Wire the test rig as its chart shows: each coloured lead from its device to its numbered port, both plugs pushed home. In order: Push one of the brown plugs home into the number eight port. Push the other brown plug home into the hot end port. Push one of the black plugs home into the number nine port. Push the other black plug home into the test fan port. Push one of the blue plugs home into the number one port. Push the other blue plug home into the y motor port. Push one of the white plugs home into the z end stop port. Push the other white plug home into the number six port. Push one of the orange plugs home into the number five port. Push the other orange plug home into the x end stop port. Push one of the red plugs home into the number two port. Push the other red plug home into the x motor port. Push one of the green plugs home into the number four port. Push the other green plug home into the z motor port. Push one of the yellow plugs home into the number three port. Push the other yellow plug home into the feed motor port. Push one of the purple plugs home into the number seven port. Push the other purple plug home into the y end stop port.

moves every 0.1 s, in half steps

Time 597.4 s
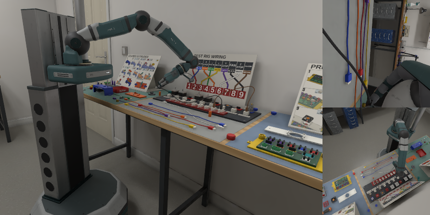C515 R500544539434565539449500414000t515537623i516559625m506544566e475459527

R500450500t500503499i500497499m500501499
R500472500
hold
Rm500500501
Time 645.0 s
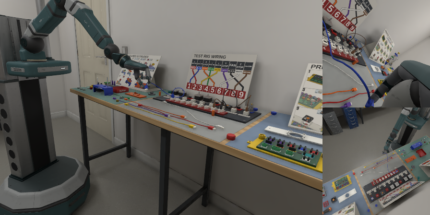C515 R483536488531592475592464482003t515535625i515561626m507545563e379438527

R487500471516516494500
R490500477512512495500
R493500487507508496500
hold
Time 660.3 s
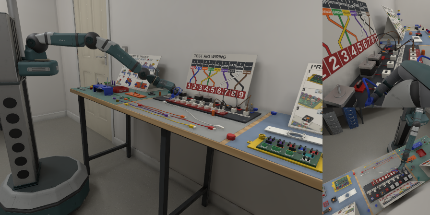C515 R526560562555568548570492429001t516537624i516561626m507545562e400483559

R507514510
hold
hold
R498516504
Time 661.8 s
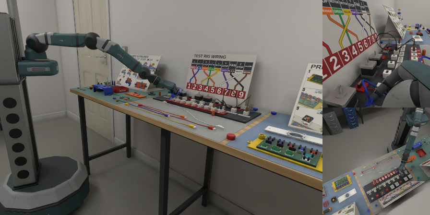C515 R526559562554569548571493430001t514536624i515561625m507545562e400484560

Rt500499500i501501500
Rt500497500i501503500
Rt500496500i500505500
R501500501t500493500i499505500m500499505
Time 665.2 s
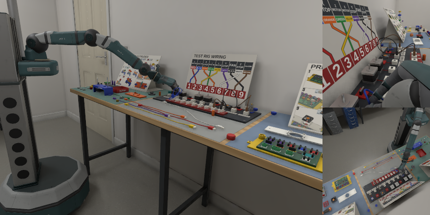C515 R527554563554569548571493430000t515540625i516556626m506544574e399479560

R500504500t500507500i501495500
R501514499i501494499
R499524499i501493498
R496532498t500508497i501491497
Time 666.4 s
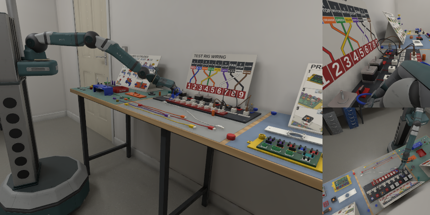C515 R526556563558566548570489430000t517543626i517554626m506544568e399482560

R501526499m500500497
R504512499m500500497
R504508499m500500497
R503508497m500501498
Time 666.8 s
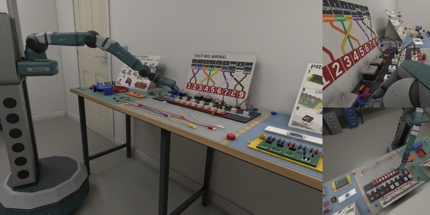C515 R527556563555568548571492430000t516542626i516553626m506544564e399481560

hold
Rm500501499
hold
R501510499t500513496i502487496m500500501
R501504499t499503498i501496498m500499505
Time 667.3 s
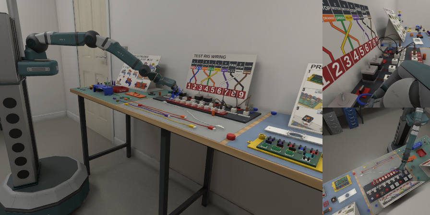C515 R527555563555569548571492430000t516542626i516553626m506545563e399481560

R501502499t499493499i499506500m500499509
Rt499490499i499511500m500501507
R493494493t500491498i498514499m500500506
R481478485500502500500i499512497m500499504
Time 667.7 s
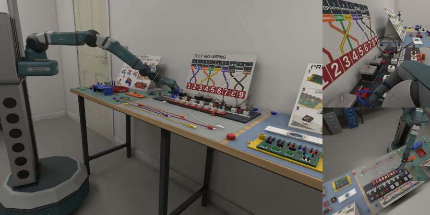C515 R526554562554569547571493429006t515532624i515562625m506544573e399480560

R473454476500504500500t500497499i499504499
R470442479i500500501
R477442481500504500500i500498501
R482450487
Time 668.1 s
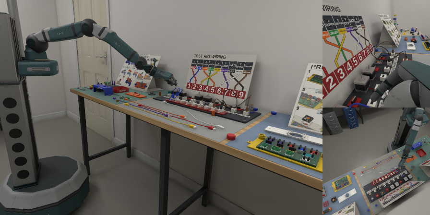C515 R521543557556569546569493428008t515530624i515564625m506543574e396466558

R489466491t500501501
hold
R500498500
hold
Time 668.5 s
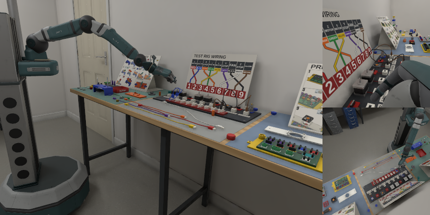C515 R520540557556569546569493428007t515531625i515564625m506543574e395461557

hold
B500500498
B499500491
B497500479
R500500497 B495500467
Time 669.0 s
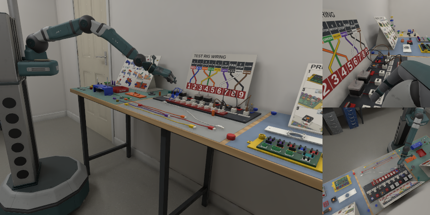C515 R520540551557569545567493426007t515531625i515564625m506543574e395462555

R499500496 B494500456
B493500447
R499500499 B491500438
B490501431
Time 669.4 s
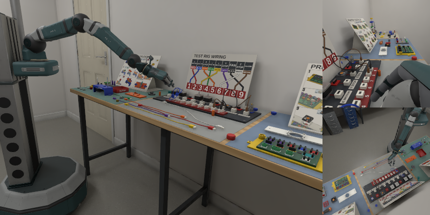C515 R514540518563569536555493417007t515531625i515564625m506543574e391462540

B489501425
R500500497 B489501420
B489501418
B488501415
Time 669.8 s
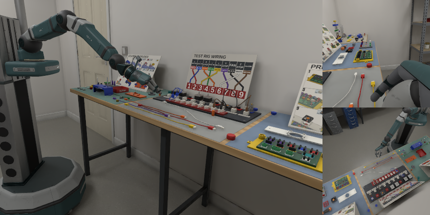C515 R495540470569569521535493407007t515531625i515564625m506543574e380462519

B488501416
B488501418
B489501422
B490501426
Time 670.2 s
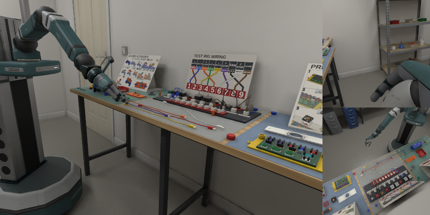C515 R465540425572569504513493401007t515531625i515564625m506543574e365462500

B491501432
R500500500 B492501440
R501500501 B492501449
B494500459
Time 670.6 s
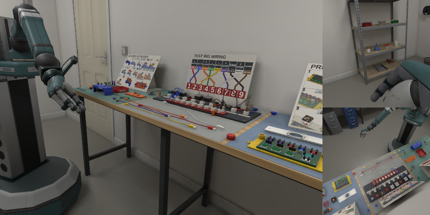C515 R436540397572569491495493400007t515531625i515564625m506543574e350462488

B496500470
R501500501 B498500481
R501500501 B499500491
R503498503 B503500497
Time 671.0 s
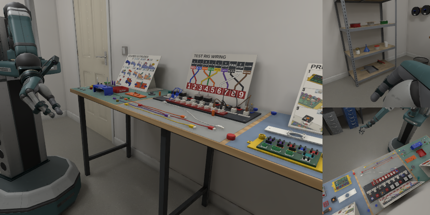C515 R425540389571569487489493401007t515531625i515564625m506543574e345462485

B510500497
B519500494
B528500490
B535500487
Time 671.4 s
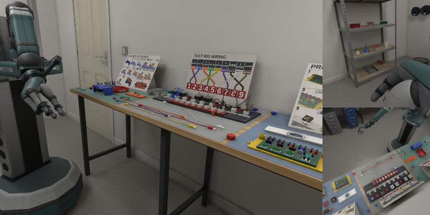C515 R429540385571569486488493401007t515531625i515564625m506543574e350461482

B542500484
B548499482
B555499480
B560499480
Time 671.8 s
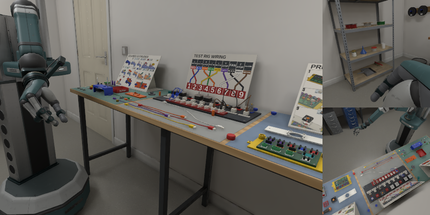C515 R438540370570569483483493402007t515531625i515564625m506543574e364461471

R499502499 B565499480
B569499477
B573498475
B574498475
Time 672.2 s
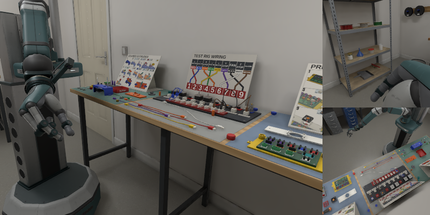C515 R451540349569569478477493403007t515531625i515564625m506543574e383461454

B576498475
B576498476
B576498475
B574498476
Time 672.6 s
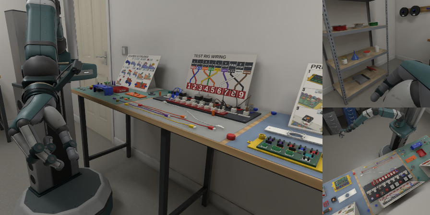C515 R463540324567569473470493405007t515531625i515564625m506543574e404461434

B573498477
B570498477
B566499480
B561499481
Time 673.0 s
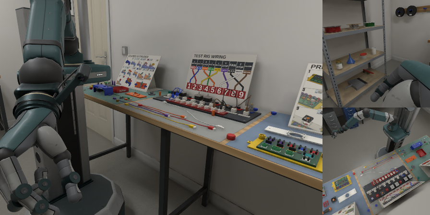C515 R474540300565569469464493407007t515531625i515564625m506543574e421461414

B556499482
R501500501 B550499482
B543499486
R501498501 B536499488
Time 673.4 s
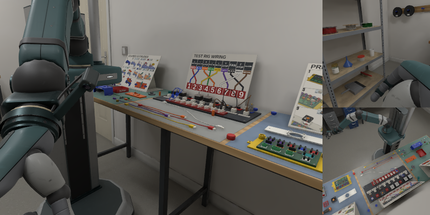C515 R480540283564569466459493409007t515531625i515564625m506543574e434461399

B529500491
B521500495
B513500496
hold
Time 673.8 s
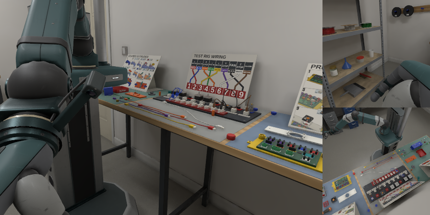C515 R484540275563569465457493410007t515531625i515564625m506543574e439462392

hold
hold
hold
hold
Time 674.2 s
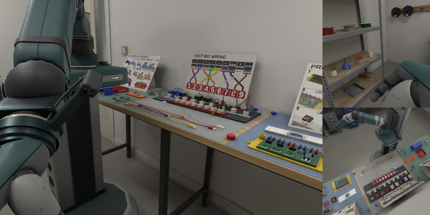C515 R483540275563569464457493410007t515531625i515564625m506543574e439462392

R512498522498494507500t500499500
R524496546497486514500
R534494566492480521500
R540496575492476524500
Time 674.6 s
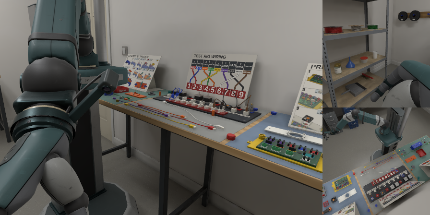C515 R487540282560573467465487407008t515530625i515564625m506543574e440455395

R545496584491474525500
R549496585491472525500
R548496587491472525500
R549496585491472525500
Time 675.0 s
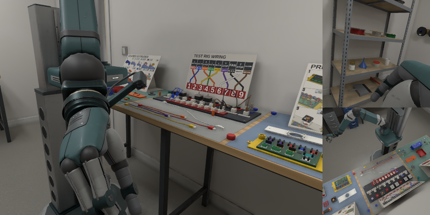C515 R495539300552581472487475404008t515530625i515564625m506543574e444445401

R549496585489472524500
R549496585488472525500
R548496587488470525500
R548496584489470524500
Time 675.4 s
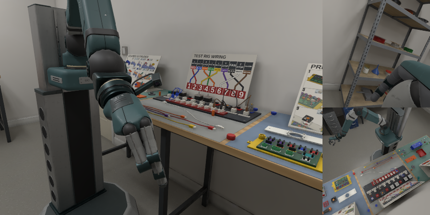C515 R503539317542587474511466407008t515530625i515564625m506543574e447438409

R548498584488472522500
R546498582488470522500
R545498584488470522500
R545496584486470521500
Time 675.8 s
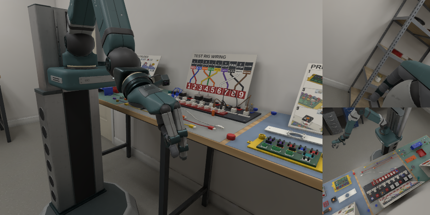C515 R511538334533590473535461415008t515530625i515564625m506543574e451432416

R545498584485470519500
R545498581485470519500
R544498580485470519500
R544498580485470519500
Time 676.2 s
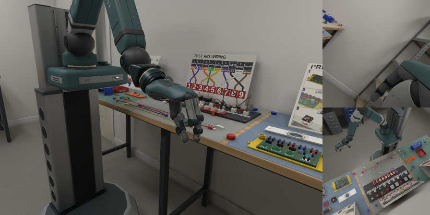C515 R519538350527591469557459429008t515530625i515564625m506543574e454428423

R542498581485470519500
R542498581484470518500
R541498579482470516500
R541500579482470516500
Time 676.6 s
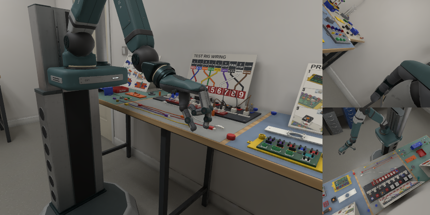C515 R526537366522590463576460449008t515530625i515564625m506543574e457426430

R541498579482470516500
R539500581482468516500
R541498579481468515500
R539498578480470513500
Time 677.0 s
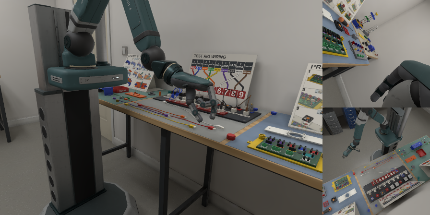C515 R534537382521587455589464472008t515530625i515564625m506543574e460424436

R539498578481470512500
R538500579481470512500
R538500579481468512500
R537500578478468512500
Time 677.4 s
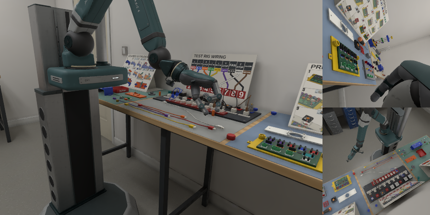C515 R540537395524583449595469494008t515530625i515564625m506543574e463423443

R537500578480468511500
R537500578478470509500
R537500578478470509500
R535504579478468509500
